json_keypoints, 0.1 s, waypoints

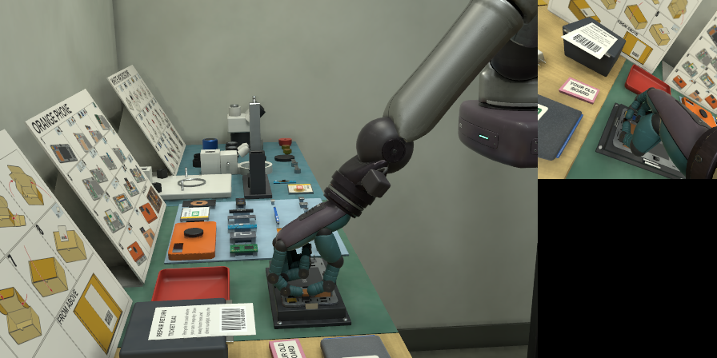R 506 361 28, 1 14 -99, 100 -6 0, 0, tips 18 34 106, 19 55 108, 6 43 67, -9 41 60, -21 40 54. Base. Camera 589 1148 406, -5 -97 -25, -100 6 -2
{"arm": {"points": [504.9, 344.9, 146.8, 496.2, 361.9, 27.9, 516.1, 360.7, 27.9], "thumb": [17.7, 34.4, 106.4], "index": [19.0, 54.7, 108.0], "middle": [6.3, 43.3, 67.2], "ring": [-9.4, 41.0, 59.6], "little": [-21.0, 40.2, 54.2]}, "base": [0.0, 0.0, 0.000]}

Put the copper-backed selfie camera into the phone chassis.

{"arm": {"points": [504.6, 345.9, 144.8, 495.5, 362.2, 25.8, 515.5, 361.0, 25.8], "thumb": [18.2, 37.0, 104.6], "index": [19.9, 51.4, 106.4], "middle": [6.3, 43.3, 67.1], "ring": [-9.5, 40.7, 60.0], "little": [-20.7, 40.2, 54.2]}, "base": [0.0, 0.6, 0.001]}
